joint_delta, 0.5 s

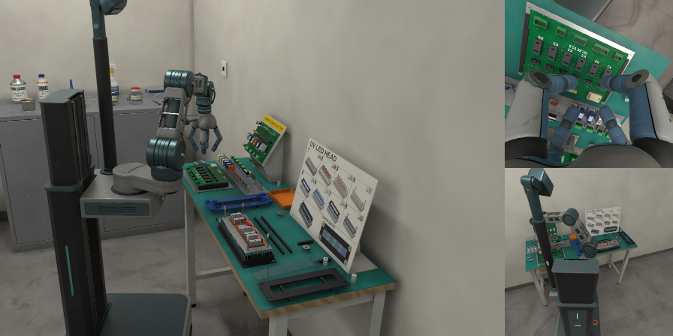R joints 29 -105 26 86 1 69 -12, 311 330 133, 1 -1 -100, 6 100 -1, 55, tips 0 -37 157, 37 0 157, 0 37 158, -37 0 157. Torso joints 535. Base. Camera 448 -1642 792, 4 93 -36, 100 -3 3

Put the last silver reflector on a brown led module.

R286633624318499554615501t500500500i499500500m500500500r500500500
